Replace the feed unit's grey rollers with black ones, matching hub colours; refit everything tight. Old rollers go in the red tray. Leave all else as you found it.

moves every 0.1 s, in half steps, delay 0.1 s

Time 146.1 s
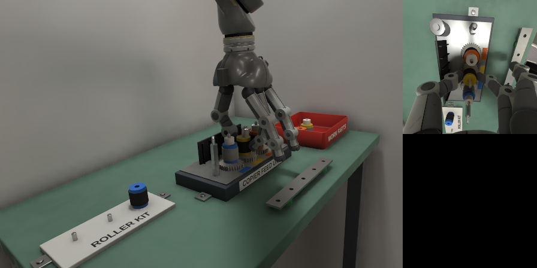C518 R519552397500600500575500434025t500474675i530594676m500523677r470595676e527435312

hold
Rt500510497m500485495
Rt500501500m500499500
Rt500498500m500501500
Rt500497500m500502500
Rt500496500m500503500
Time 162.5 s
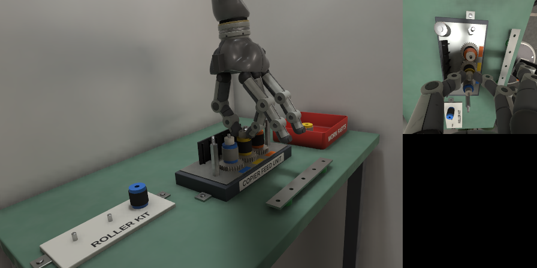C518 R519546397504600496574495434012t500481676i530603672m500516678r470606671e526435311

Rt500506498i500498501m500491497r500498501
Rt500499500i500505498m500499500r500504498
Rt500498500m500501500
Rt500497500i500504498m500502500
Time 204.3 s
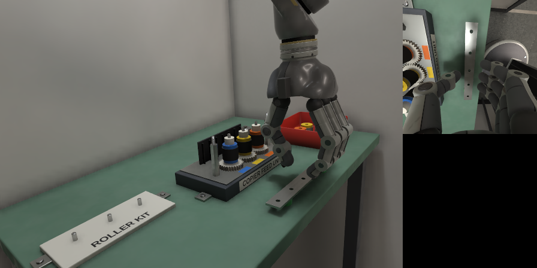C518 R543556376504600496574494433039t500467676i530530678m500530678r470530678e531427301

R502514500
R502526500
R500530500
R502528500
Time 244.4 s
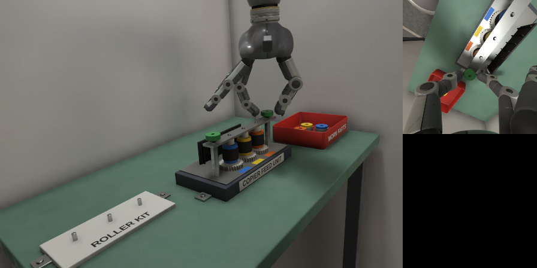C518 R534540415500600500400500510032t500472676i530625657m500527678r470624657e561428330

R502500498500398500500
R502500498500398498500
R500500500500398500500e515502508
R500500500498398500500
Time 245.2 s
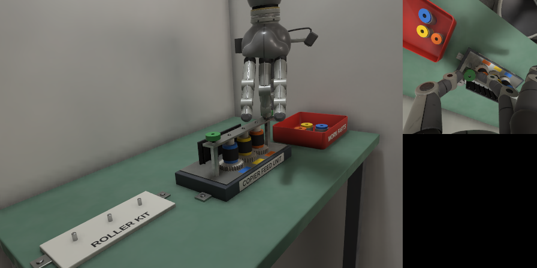C518 R535540415500600500475500403032t500472676i530625657m500527678r470624657e570429333

hold
Rt500505500m500495500
hold
Rt500505500m500495500
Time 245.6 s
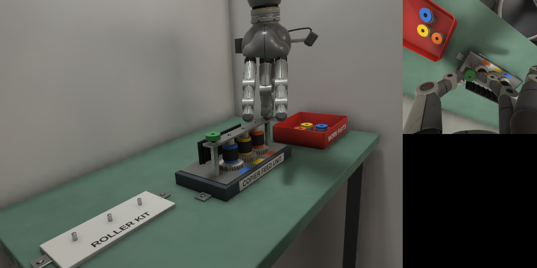C518 R535540415500600500476500403030t500472676i530625657m500526678r470624657e570429333

Rt500501500m500499500
Rt500504499i500499501m500494498r500499501
Rt500508497i500496504m500487495r500494505
Rt500512496i500492507m500482493r500493506
Ri500491507r500492506
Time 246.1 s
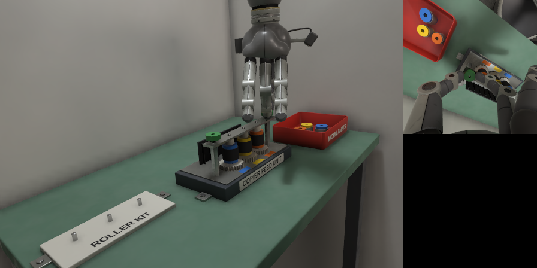C518 R535540415500600500475500403023t500476676i530623659m500522678r470622659e570429333

R498500500500512500500i500492507m500483494r500492506
R498500500500552500500t500511496i500492506r500492506
R498498500500590500500i500492505r500492505
R498498500500602500500i500492505r500492505
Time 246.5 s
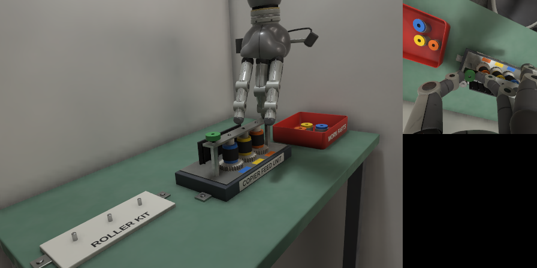C518 R535540415500600500450500414022t500476676i530612667m500521678r470612667e569429333

R498500502500602500500i500494504r500492505
R500500502500604500500i500493504r500492505
R500498502500604500500r500492505
R500498502500602500500i500497502r500492504
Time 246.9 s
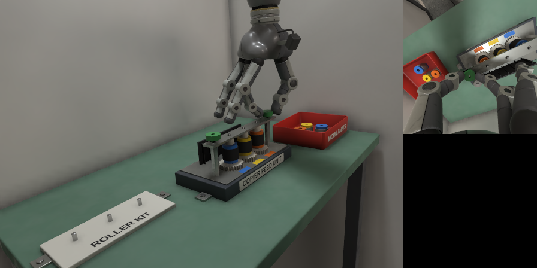C518 R535540415500600500403500477022t500476675i530603673m500522678r470603673e564428331

R500500502500602500500i500497501
R500500504500606498500
R502500504500608498500i500499500r500498501
R502500504502608500500i500497501
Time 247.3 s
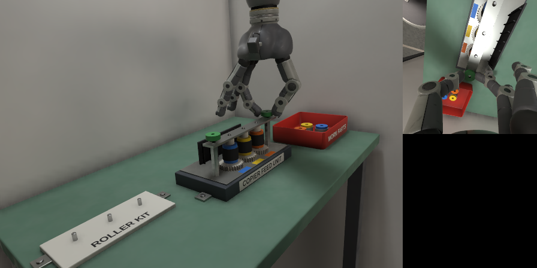C518 R534540415500600499416501555022t500476675i530599674m500521678r470596676e558429329

R504500502502608500500i500496502
R504500502500608500500
R504500502500608500500e465510490
R504498502500608500500
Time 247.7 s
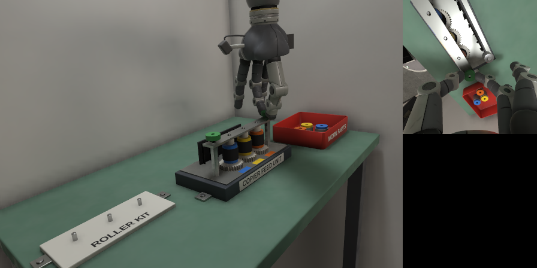C518 R534540415500600500485500599022t500476676i530596676m500521678r470595676e552430327

R504500502500608498500
R506500499500608498500
R506498499500608500500
R504500500500608500500
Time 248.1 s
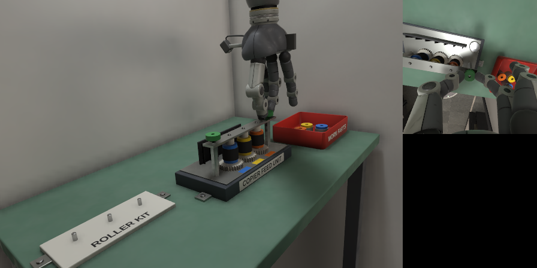C518 R534540415500600500564500577022t500476676i530595676m500521678r470595676e544432325

R504500498500608500500
R504500498500608498500
R504500498500610498500
R504500498500608500500e452526489
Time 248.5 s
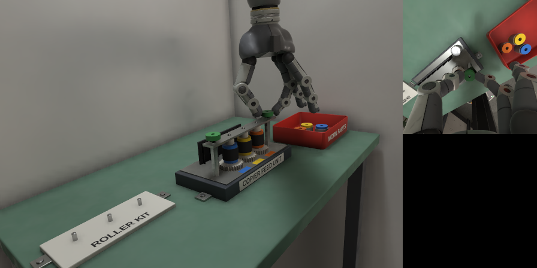C518 R535540415500600500600500504022t500476676i530595676m500521678r470595676e536436323

R502498496500608500500
R502500496500608498500
R500500498500608498500
R500500498500608500500
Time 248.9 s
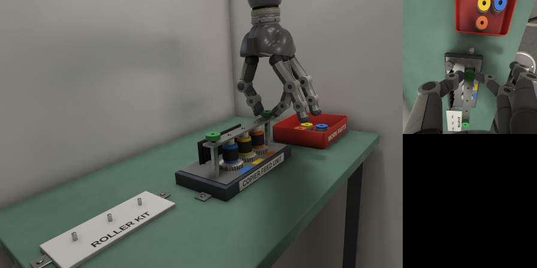C518 R535540415500600500569500428022t500476676i530595676m500521678r470595676e526442321

R500500498500608500500
R498500498500608500500
R498500500500608500500
R498500500500608500500
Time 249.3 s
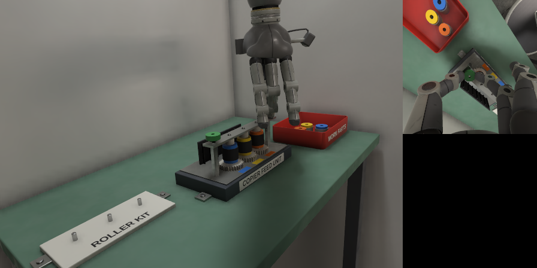C518 R535541415500600500492500400022t500476676i530595676m500521678r470595676e517451319

R498500500500604500500
R498498502500570500500
hold
hold
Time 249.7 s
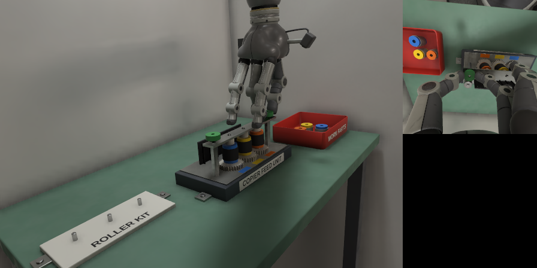C518 R534541415500600500434500425022t500476675i530595676m500521678r470595676e510462319

hold
Rt500507498m500490497e498506502
Rt500501500m500498500e496512502
R500500500500494500500t500499500m500501500e494514503
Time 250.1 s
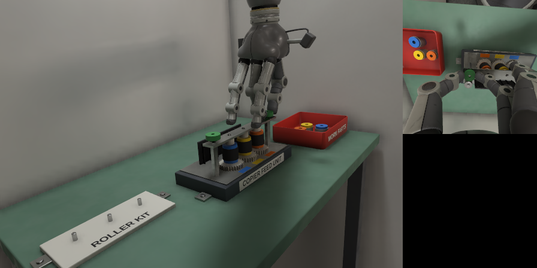C518 R535540415500600500434500425022t500476676i530595676m500521678r470595676e510462319

R500500500500486500500t500497500m500502500e496508502
R500498500500452500500t500497499m500503499
R502498500498416500500
R504498500498398500500t500498500
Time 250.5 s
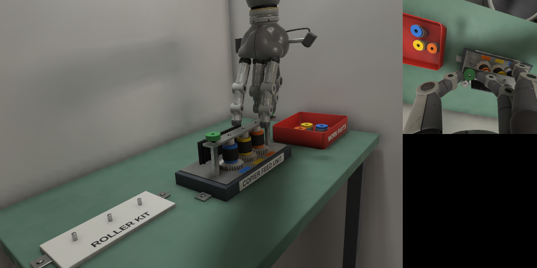C518 R534540415500600500457500410028t500473676i530595676m500524678r470595676e510462319

R502498500500394500500i500513493m500502500r500513493
R500498500500400500500i500517491r500517491
R500500500500408500500i500521487r500520487
R500500500500406502500i500514490r500516489
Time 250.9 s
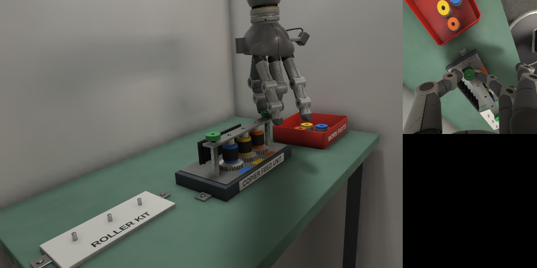C518 R535540415500600500534499406031t500472676i530609669m500526678r470608670e517451320

R502500500500398502500i500509493r500513490
R502498500500394500500i500508493
R500498500500392500500i500506495r500504496
R498500502500392500500
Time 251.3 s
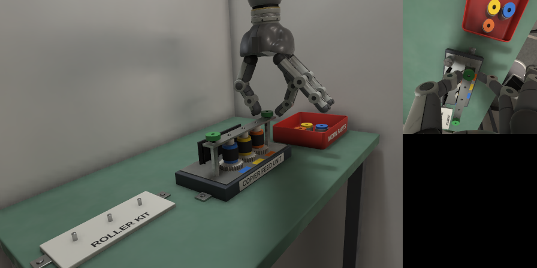C518 R535540415500600500591500459032t500471676i530622660m500526678r470623659e526442321

R500500502500394500500i500502498
R500500500500394500500r500501499
R500498500500392500500
R500498500500392502500i500503497
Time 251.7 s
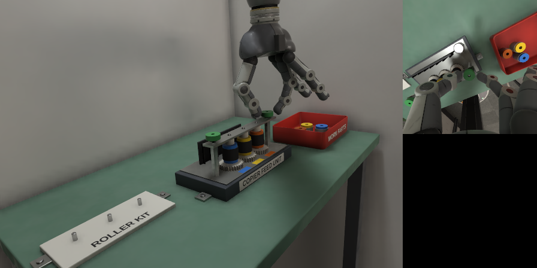C518 R535540415500600500591500540032t500471676i530622659m500526678r470624657e536436323

R500500500500394502500
R500500500500392500500
R500498500500392500500
R500500500500392500500
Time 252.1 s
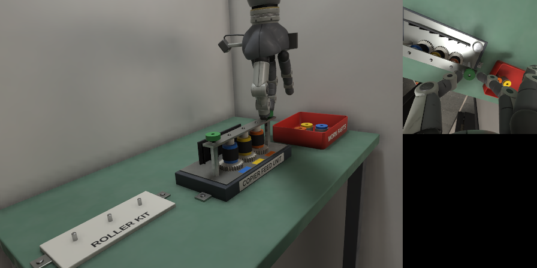C518 R535540415500600500530500595032t500471676i530622659m500526678r470624657e545432325

R500500500500392500500
R500500500500394500500
R500500500500394500500
R500498498498392500500
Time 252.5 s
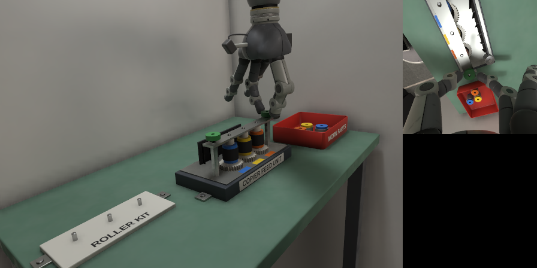C518 R535540415500600500449500586032t500471676i530622659m500526678r470624657e552430327

R500498498498392500500
R500500500500394500500
R500502500500396500500
R500500498500398500500
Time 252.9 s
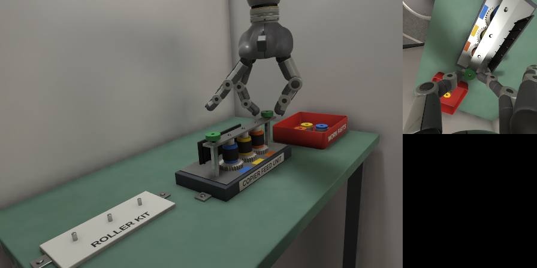C518 R535540415500600500402500520032t500471676i530622659m500526678r470624657e559429329

R500500500500398500500
R502500500500398500500e519500506
R500500500500398500500
R500500498500396500500
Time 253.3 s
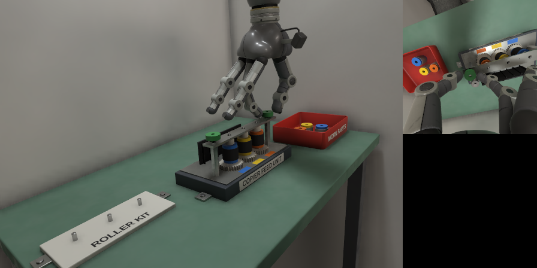C518 R535540415500600500417500444032t500471676i530622659m500526678r470624657e564428331

R502500500500396500500
R500502500500412500500
R500502500500452500500
R500500500500486500500
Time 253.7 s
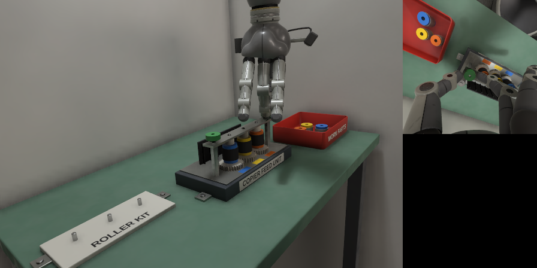C518 R535540415500600500474500404032t500471676i530622659m500526678r470624657e570428333

R500500500
hold
Rt500505500i500503497m500496500
hold
hold
